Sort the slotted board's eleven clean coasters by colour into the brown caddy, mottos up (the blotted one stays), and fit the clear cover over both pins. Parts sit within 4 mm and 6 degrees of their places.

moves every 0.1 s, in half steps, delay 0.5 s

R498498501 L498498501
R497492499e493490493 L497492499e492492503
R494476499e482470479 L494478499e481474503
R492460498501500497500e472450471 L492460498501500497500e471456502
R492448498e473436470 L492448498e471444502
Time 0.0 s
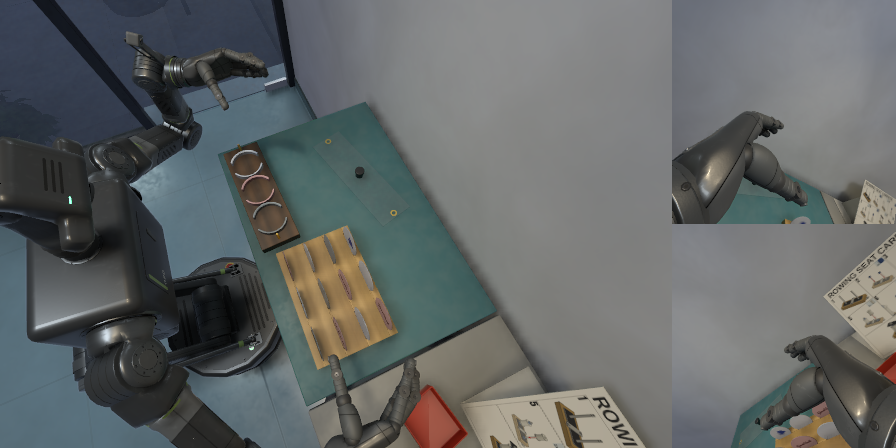C568 R511628244505514599600500495096t515488623i521606624m504606625r487607622l472604602e451693191 L447623382575515436434520427096t515512623i521394624m504394625r487393622l472396602e373696412

R497444499e478432473 L496446500e476438503
R500448500e482436479 L500450500e481442500
R501456502e482442483 L501456502e482450497
R501460502e484446486 L501460502e483454496
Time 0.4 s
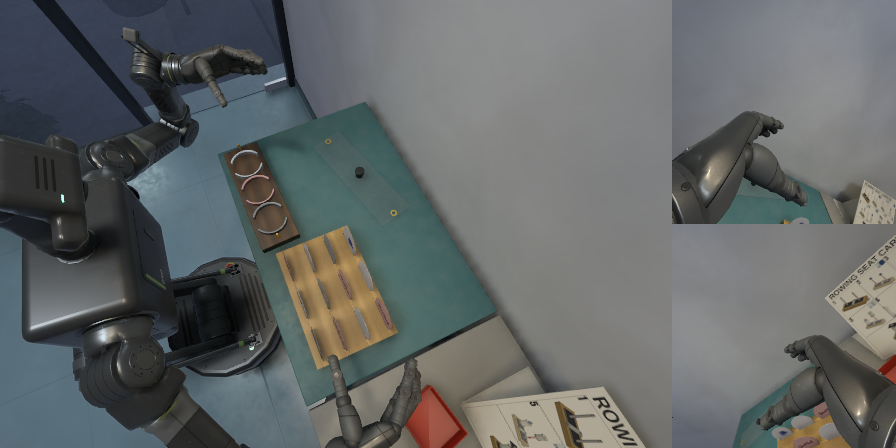C568 R511623244505513599600499495096t515488623i521606624m504606625r487607622l472604602e448687187 L446618382575514436434521427096t515512623i521394624m504394625r487393622l472396602e370690413

R501462502e485450488 L501462502e485456495
R501462502e484446486 L501462502e485454495
R501466502e483448487 L502468503499500503500e482458495
R503478501499500503500e481458489 L502478503e480468491
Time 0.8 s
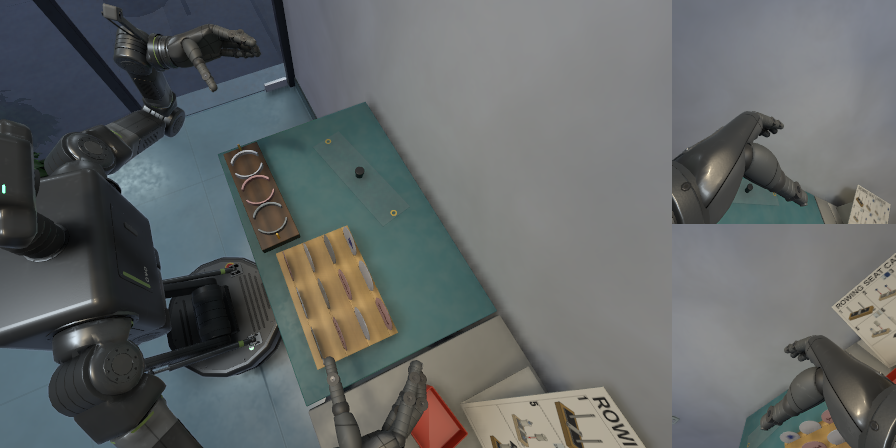C568 R510612244505513599600499495096t515488623i521606624m504606625r487607622l472604602e444673182 L446607382575514436434521427096t515512623i521394624m504394625r487393622l472396602e365678413

R504492502e485474491 L504492502e484484494
hold
hold
hold
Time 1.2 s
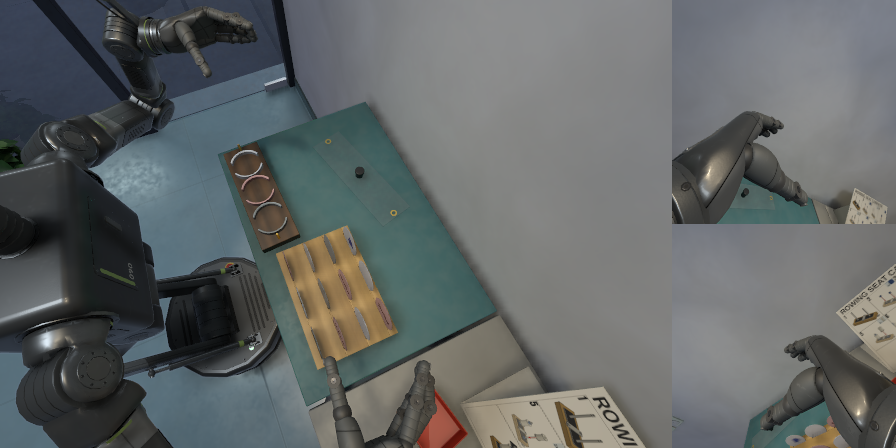C568 R510604244505513599600499495096t515488623i521606624m504606625r487607622l472604602e440662179 L446600382575515436434520427096t515512623i521394624m504394625r487393622l472396602e362669412

hold
B499499500
B494491500
B486477501
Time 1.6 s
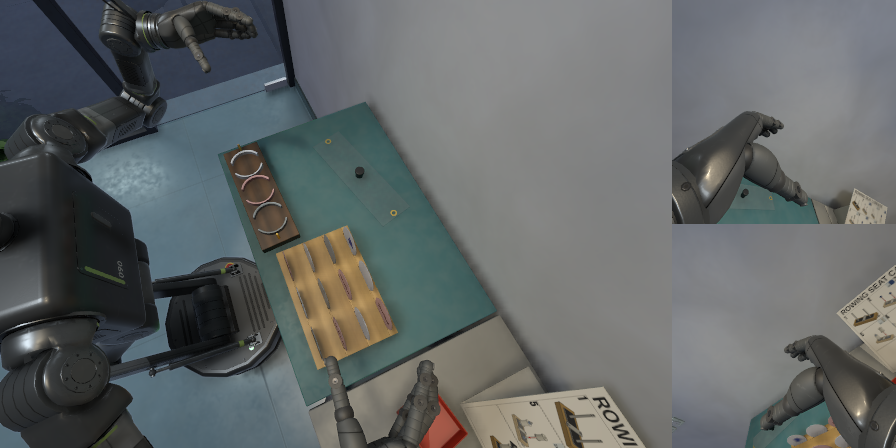C568 R511604244505514599600500495096t515488623i521606624m504606625r487607622l472604602e438659178 L447599382575515436434520427096t515512623i521394624m504394625r487393622l472396602e360667411

B479465502
B476459502
B477460501
B482469501
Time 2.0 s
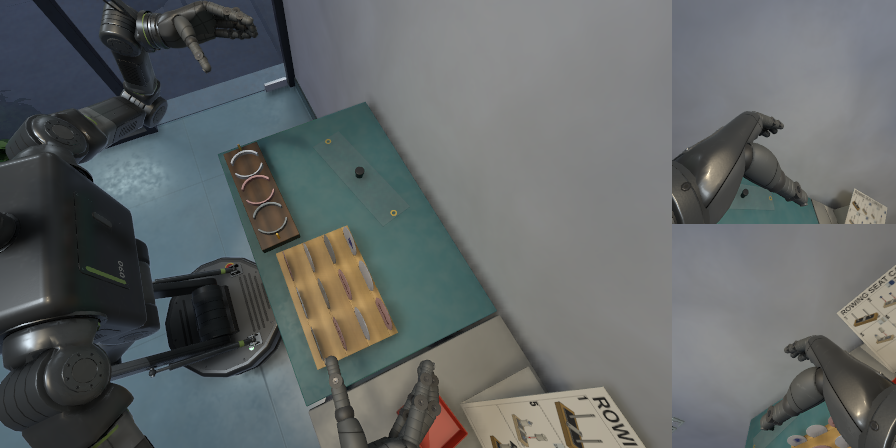C568 R511604244505514599600500495096t515488623i521606624m504606625r487607622l472604602e438659176 L447599382575515436434520427096t515512623i521394624m504394625r487393622l472396602e359667410

B490484501
hold
L502506522
hold
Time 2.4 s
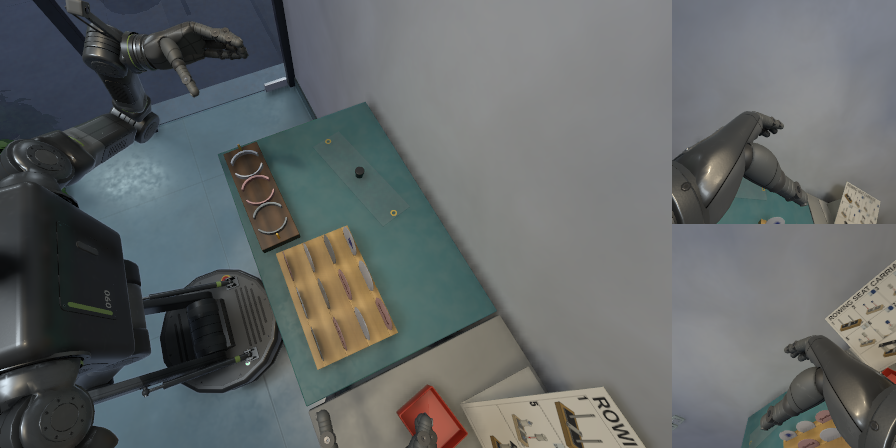C568 R508604223504513599600500495096t515488623i521606624m504606625r487607622l472604602e436659158 L443598361576515436435521427096t515512623i521394624m504394625r487393622l472396602e356666392

hold
hold
hold
hold
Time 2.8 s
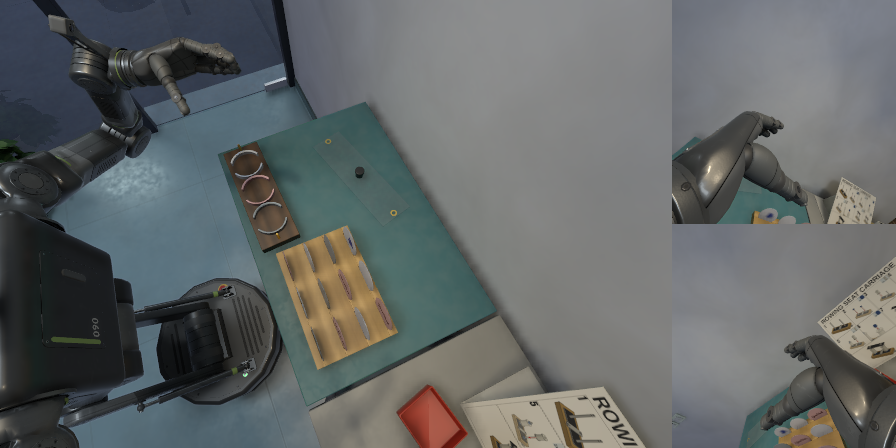C568 R507603221504514599600500496096t515488623i521606624m504606625r487607622l472604602e435659154 L442599359576514436435519427096t515512623i521394624m504394625r487393622l472396602e354667386

hold
hold
hold
Li501500500r500513502l500503502
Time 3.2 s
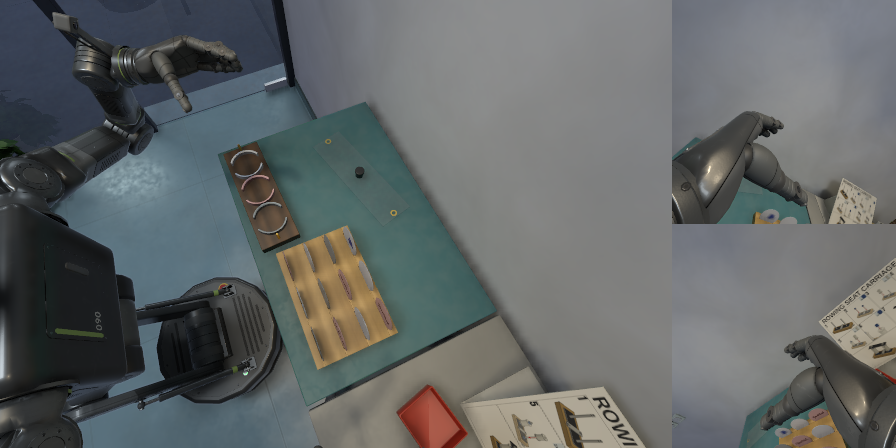C568 R507604220504513599600500496096t515488623i521606624m504606625r487607622l472604602e435659154 L442599358576515436435520427096t515512623i521394624m504394625r487393622l472396602e355667387

Li502500500m501500500r501546492l502524507
Lm502500500r502562468l506556494
Li502500500r502552450l507562465
Lr501522455l504540454
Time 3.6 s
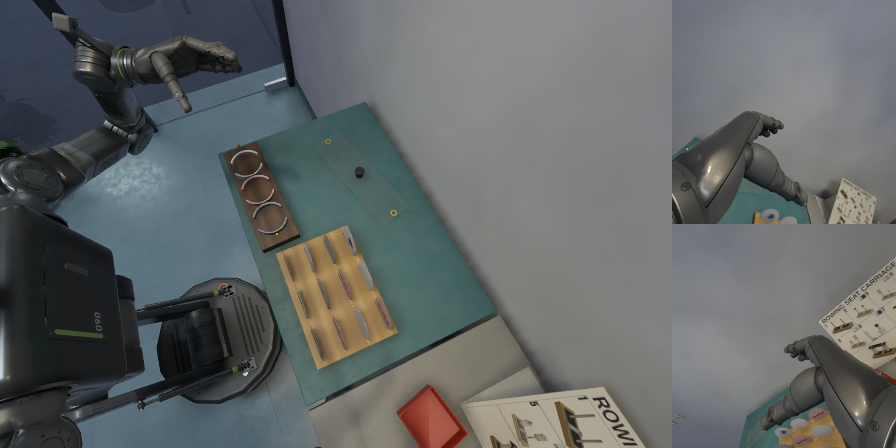C568 R507604221504514599600500496096t515488623i521606624m504606625r487607622l472604602e435659154 L442599358576515436435520427096t515512623i521394624m504394625r487393622l472396602e355667387

Lr501505476l502511463
Ll501500487
L500500500t500499500i500503501m500501500r501500495l501499494
L504510491502502503500t500494501i500510501m500507500
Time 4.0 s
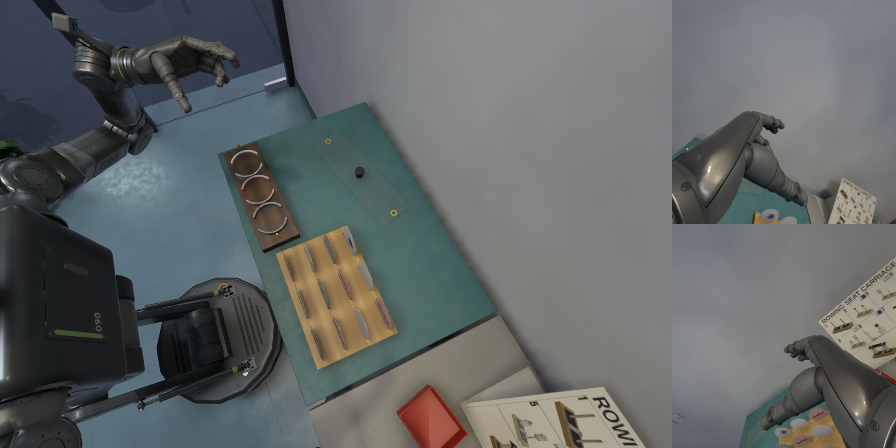C568 R507604220504514599600500496096t515488623i521606624m504606625r487607622l472604602e435659154 L442599358576515436435520427096t515512623i523394624m506394625r489455594l477450598e355667387

L510522479508504509500t500489501i500515501m500512500
L518542465514506515500t500485501i500512500m500512500
L524562452517508520500t500487500i500510499m500512500
L526574443520510523500t500488500i500511500m500512500
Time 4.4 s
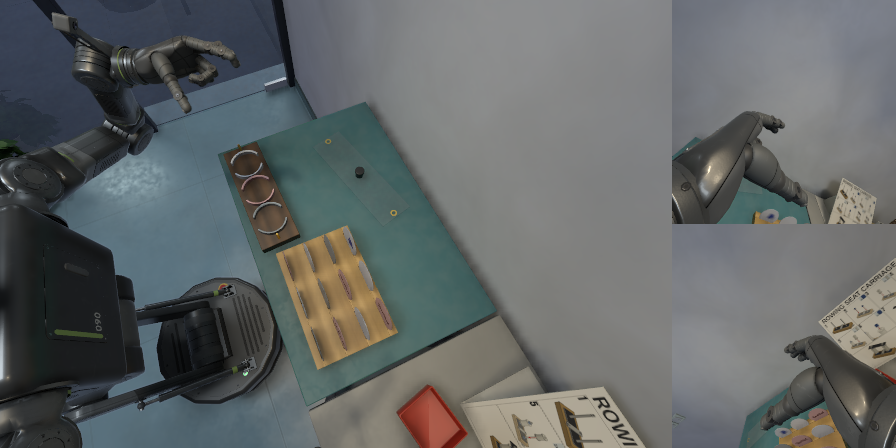C568 R507604220504514599600500496096t515488623i521606624m504606625r487607622l472604602e435659154 L442599358576515436435520427096t515512623i524395624m506394625r490460569l479462562e355667387

L527578442522512527500t500487500i500512500m500512500
L527578445523512528500t500486500i500513500m500512500
L527578445524512527500t500488500i500512500m500512500
L526578448524512527500t500490500i500512500m501512500
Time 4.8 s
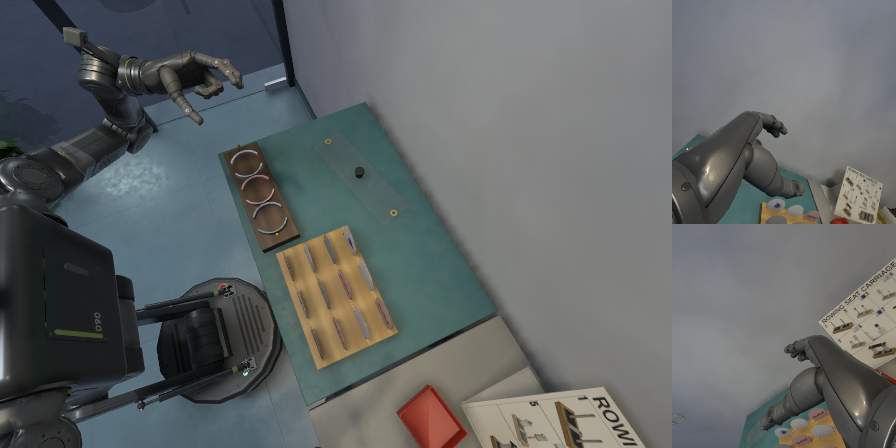C568 R507604220504514599600500496096t515488623i521606624m504606625r487607622l472604602e435659154 L445608351571528435430519431073t515497624i524411625m506407625r490460566l479461559e355665388

L526576448522510527500t500491500i500512500m501512500
L526576448523510528500t500491500i500505500m500512500
L526576448524512527500t500491500i500505500m500505500
L526578448523512525500t500497500i500503500m500505500
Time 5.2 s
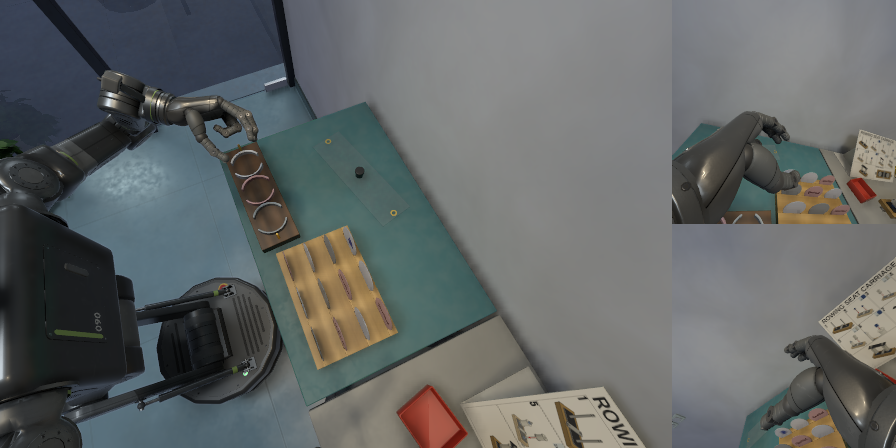C568 R507604220504514599600500496096t515488623i521606624m504606625r487607622l472604602e435659154 L451626338557551436421515441043t515482624i524426625m506422625r490460566l479461559e360662389

L524582444522512527500t500496500
R498498501 L526584443522512527500t500497499i499502499m500504499
L527584445522510527500t500499500i500501500m500501500
L525586446520510523500t500499500i500499500
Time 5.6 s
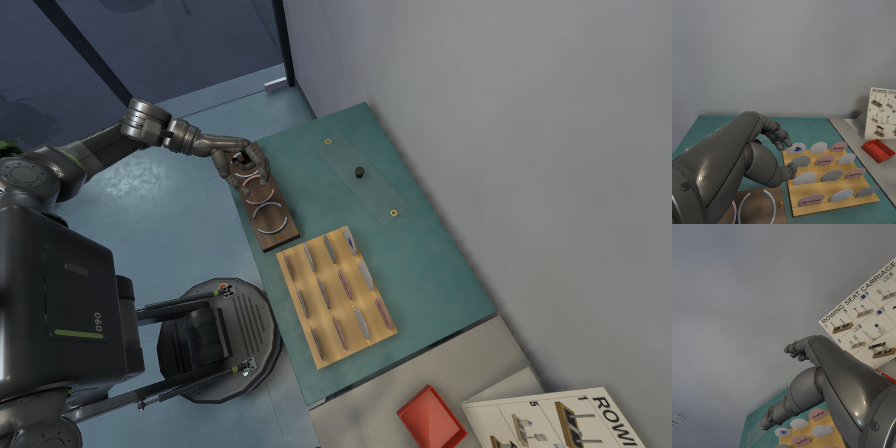C568 R507604220504514599600500496096t515488623i521606624m504606625r487607622l472604602e435659154 L456644327540572443414508450021t515472624i524436625m506436625r490460566l479461559e372662386

L523586447517508520500i500499500
L517574456513506513500
L510556467
L504534481
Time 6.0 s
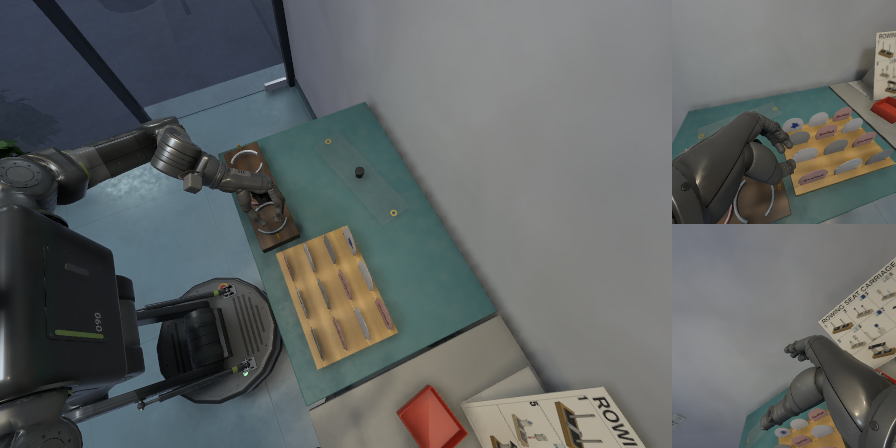C568 R507604220504514599600500496096t515488623i521606624m504606625r487607622l472604602e435659154 L461663315520586453409498458014t515468624i523439625m507439625r490460566l479461559e386665379

L498514494
L498500501
hold
hold
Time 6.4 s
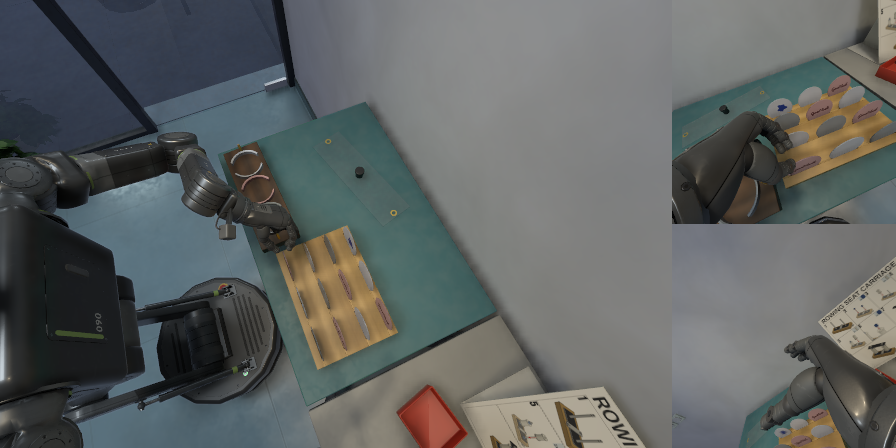C568 R508604220504514599600500496096t515488623i521606624m504606625r487607622l472604602e435659154 L465679306509592461408492462014t515468624i523438625m507439625r490460566l479461559e393669371

hold
hold
L498496504
hold
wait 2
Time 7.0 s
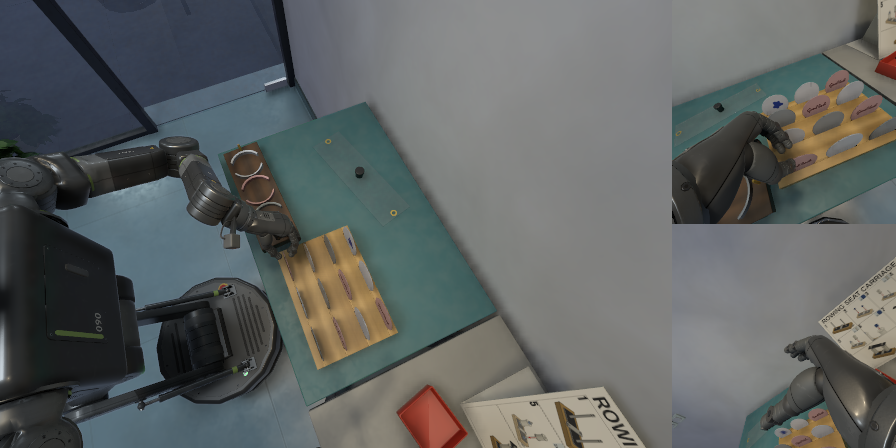C568 R507604220504514599600500496096t515488623i521606624m504606625r487607622l472604602e435659154 L465681305509591461408493462014t515468624i523438625m507439625r490460566l479461559e392671370

L500516493
L503532486t500497500i500501501m500503500
L502538485t500495500i500503501m500505500
L501534487t500495500i500504500m500506500
L500520493t500495500i500506500m500506500
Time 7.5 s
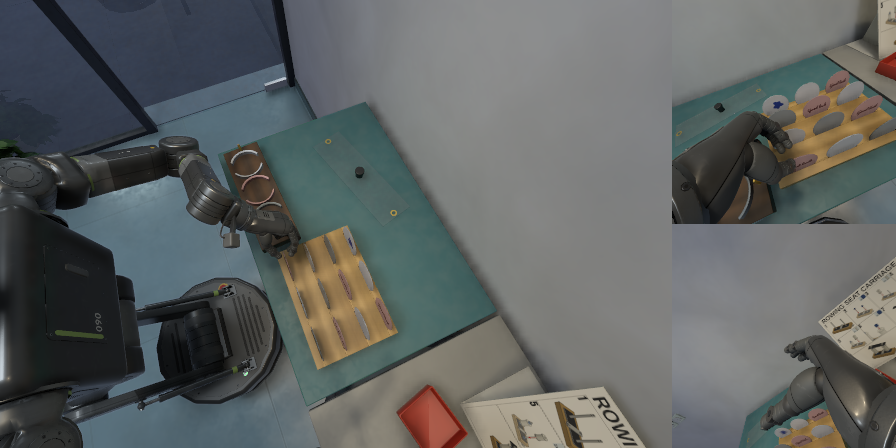C568 R507604220504514599600500496096t515488623i521606624m504606625r487607622l472604602e435659154 L465680305509591461408493462014t515468624i523438625m507439625r490460566l479461559e392671370

L498508497t500496500i500506500m500506500
Lt500496500i500506500m500505500
L498498501t500495500i500506500
Lt500494498i500503498m499503498
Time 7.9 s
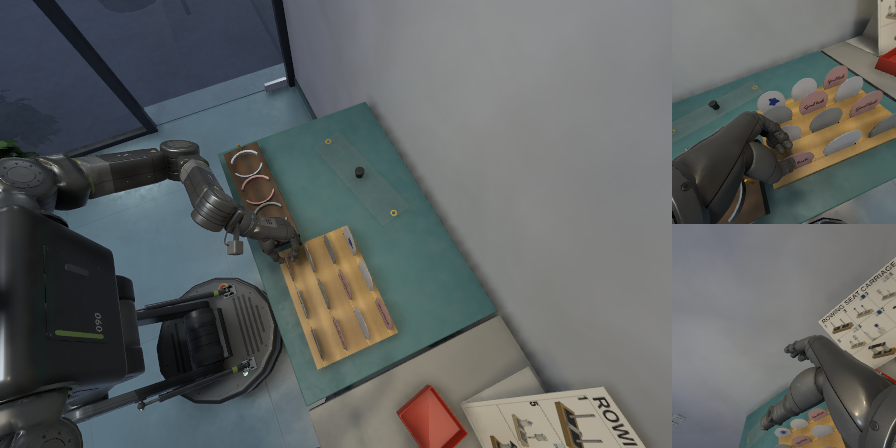C568 R507604220504514599600500496096t515488623i521606624m504606625r487607622l472604602e435659154 L465687302509591461408493462009t515465624i523440626m507442626r490460566l479461559e391674368

L499494503t501488495i499505497m499506496r500500497l500500498
L499478503t502482492i498507496m499508495
L502458506t502483493l501500497
L498444523498498511500i498508497m499509496r500500497
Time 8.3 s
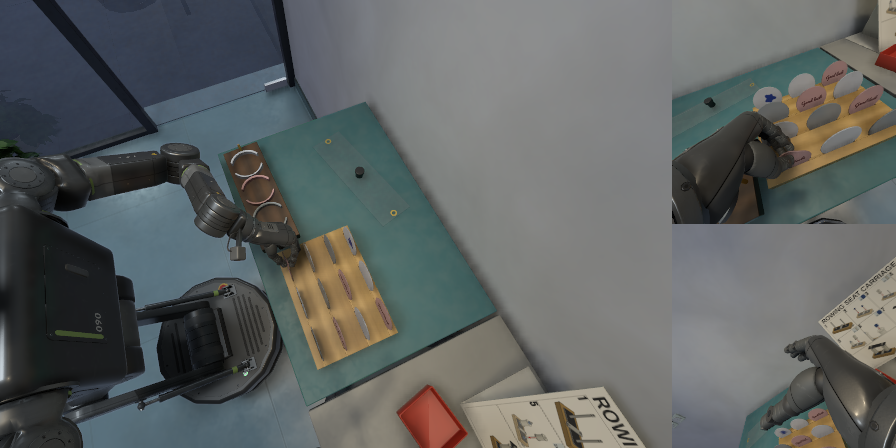C568 R507604220504514599600500496096t515488623i521606624m504606625r487607622l472604602e435659154 L465689302509591461408493462000t515461625i524446626m507447626r490460566l479461559e391675367

L490444544497496521500l501499497
L483454566495494529500r500500497e508456531
L477470579494494535500e495460537
L476482584493494538500r500500497l500500498e488460541
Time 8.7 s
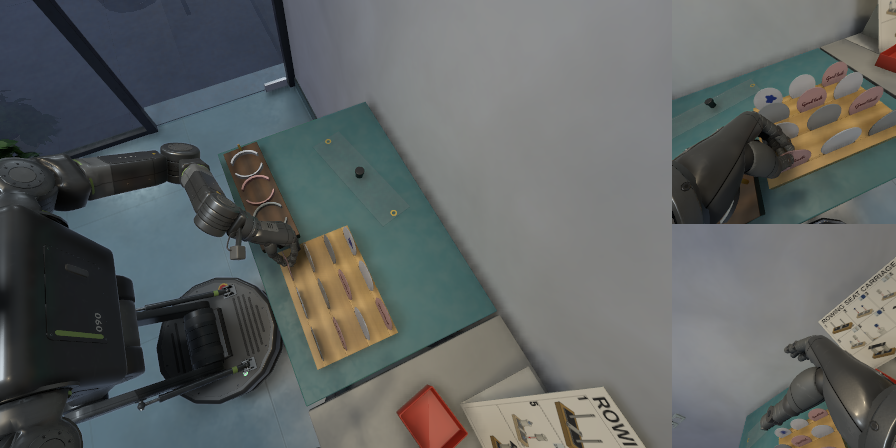C568 R507604220504514599600500496096t515488623i521606624m504606625r487607622l472604602e435659154 L466686302509591461408493462000t515460624i524447625m506448625r490460564l479461558e393673367

L474488583493494538500e484450546
L475492580493494538500e480438551
L473494581493494538500r499499498l500499498e479434549
L473498581493494538500e479440542
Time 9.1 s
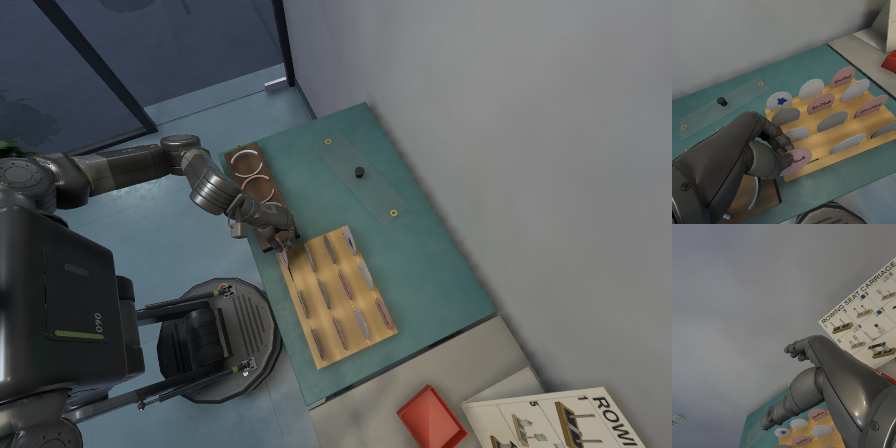C568 R507604220504513599600500496096t515488623i521606624m504606625r487607622l472604602e435659154 L463676312496591458412477459000t515460624i524447625m506448626r491460561l479460555e395665373

L474502583493494538500e479442535
L474508583492494536500e481442529
L473514584494494535500t501484494r500498499l500499499e480448525
L471524585494494535500e487458517
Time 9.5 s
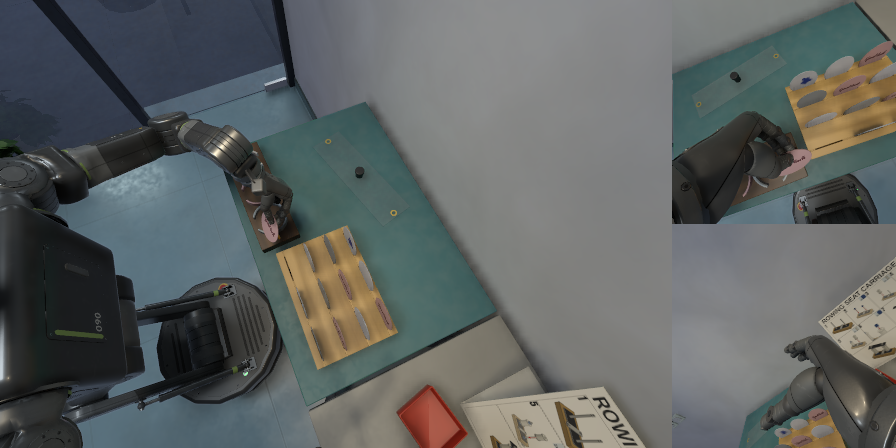C568 R507604220504514599600500496096t515488623i521606624m504606625r487607622l472604602e435659154 L457673329473584453424452457000t515460624i524447625m506448626r491460558l479460553e390653383

L473536584495494534500e492472510
L479544563498496523500
L485544536499500510500
L491530515
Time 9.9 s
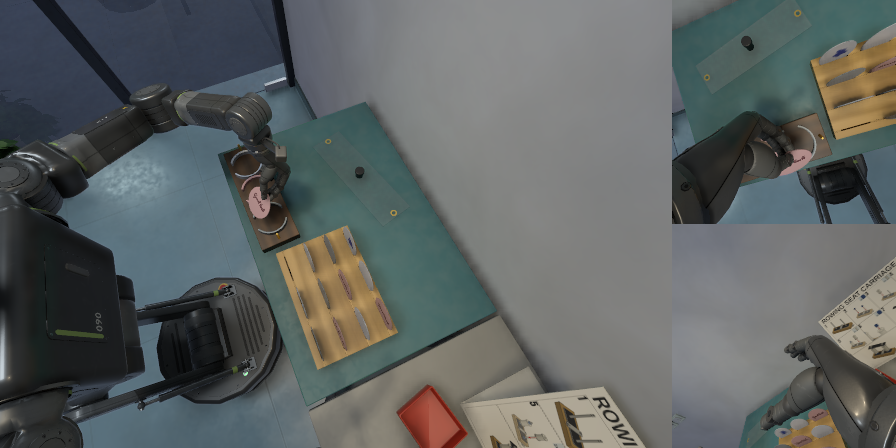C568 R507604220504514599600500496096t515488623i521606624m504606625r487607622l472604602e435659154 L451674346455571446442431457000t515460624i524447625m506448626r490459557l479459551e386641390

hold
hold
hold
hold
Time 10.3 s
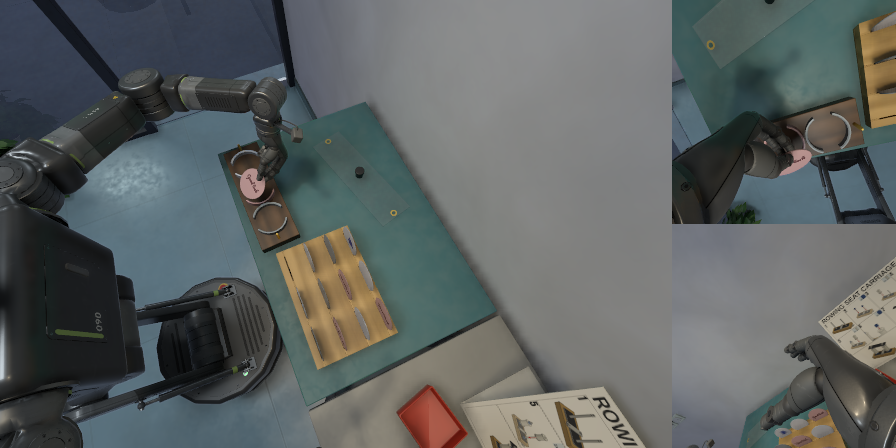C568 R507604221504514599600500496096t515488623i521606624m504606625r487607622l472604602e435659154 L446682361443559442459419458000t515460624i524447625m506448626r490457556l478458551e385639391

L501518502495502503500
L505538504491504508500
L505544504489502512500
L502536503489500512500t501487495i499506498m500507496
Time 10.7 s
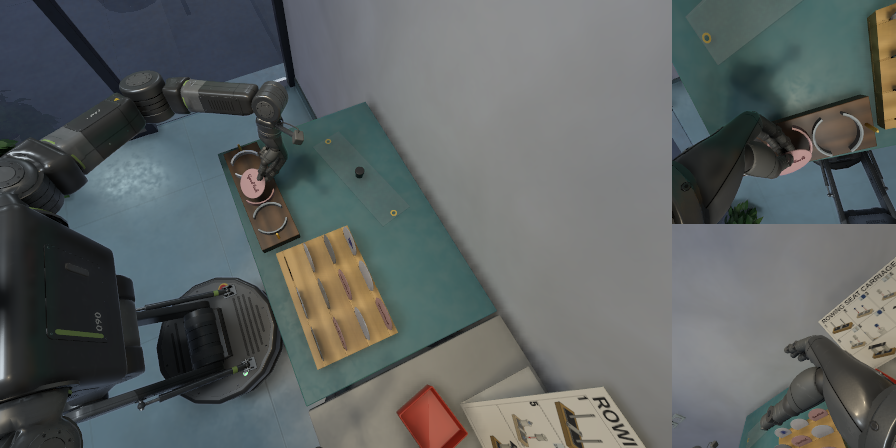C568 R507604220504514599600500496096t515488623i521606624m504606625r487607622l472604602e435659154 L445684362443559443459419458000t515460624i524447625m506448626r490457556l478458551e384639391

L499530503487500513500t500496499i500502500m500502499
L498522501489500512500t500501500i500499500m500499500
L498512501493500507500t500501500
Lt500502500i500498500m500498500
